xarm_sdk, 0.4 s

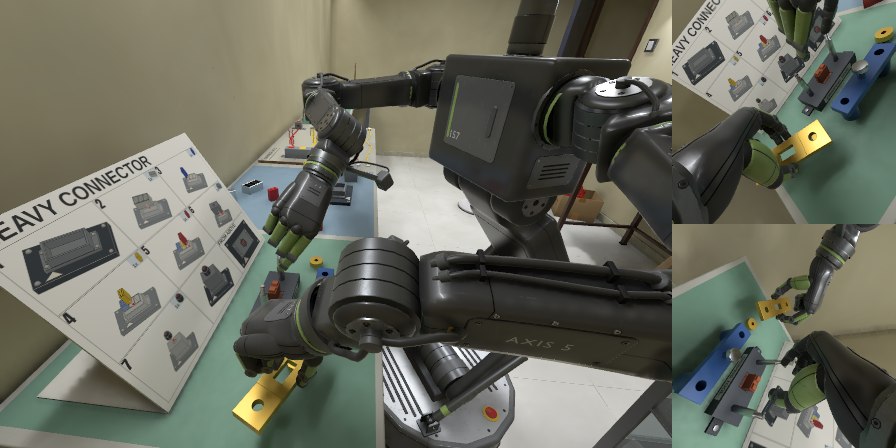R 510 118 126, 44 -17 -88, 38 93 1, 24, tips 15 19 125, 15 74 126, 6 43 75, -10 41 66, -21 39 60. L 539 287 76, 4 0 -100, -68 73 -3, 34, tips 15 -22 124, 23 -71 125, 6 -71 125, -10 -43 56, -22 -42 51. Base. Camera 552 530 427, -26 -82 -51, -96 28 2
right.set_servo_cartesian([509.5, 118.3, 125.7, 179.6, 27.9, 157.6])
right.set_gripper_position(215)
right.move_thumb(15.2, 19.2, 124.5)
right.move_index(15.2, 73.6, 125.7)
right.move_middle(6.3, 43.4, 74.6)
right.move_ring(-9.8, 40.6, 66.1)
right.move_little(-20.7, 39.4, 59.8)
left.set_servo_cartesian([539.2, 287.3, 75.8, -178.1, 1.7, -137.2])
left.set_gripper_position(299)
left.move_thumb(14.9, -22.0, 124.3)
left.move_index(23.5, -70.7, 125.0)
left.move_middle(6.3, -70.7, 125.1)
left.move_ring(-10.0, -43.2, 55.8)
left.move_little(-21.7, -41.8, 50.9)
base.move(0.0, 0.0, 0.0)

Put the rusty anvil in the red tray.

right.set_servo_cartesian([510.4, 118.5, 105.4, 179.6, 27.8, 158.1])
right.set_gripper_position(214)
right.move_thumb(15.4, 19.4, 124.4)
right.move_index(15.0, 73.6, 125.7)
right.move_middle(6.0, 43.6, 74.3)
right.move_ring(-9.9, 40.2, 65.6)
right.move_little(-21.3, 39.4, 59.9)
left.set_servo_cartesian([539.4, 286.4, 77.1, -178.1, 1.8, -137.0])
left.set_gripper_position(167)
left.move_thumb(18.7, -58.2, 110.4)
left.move_index(21.5, -52.0, 119.3)
left.move_middle(5.5, -52.8, 117.9)
left.move_ring(-10.3, -42.6, 55.8)
left.move_little(-21.2, -41.4, 51.3)
base.move(0.1, 0.0, 0.0)
